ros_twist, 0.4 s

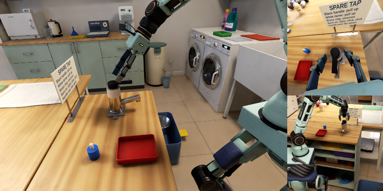R 516 -361 963, 63 3 -78, 4 -100 -1, 70. Base. Camera 563 258 1206, -21 -84 -50, -96 27 -4

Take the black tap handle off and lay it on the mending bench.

twist: {linear: {x: 0.052, y: 0.005, z: -0.061}, angular: {x: 0.00, y: 0.00, z: 0.00}}
gripper: {position: 0.070}
cmd_vel: {linear: {x: 0.000, y: 0.000}, angular: {z: 0.000}}
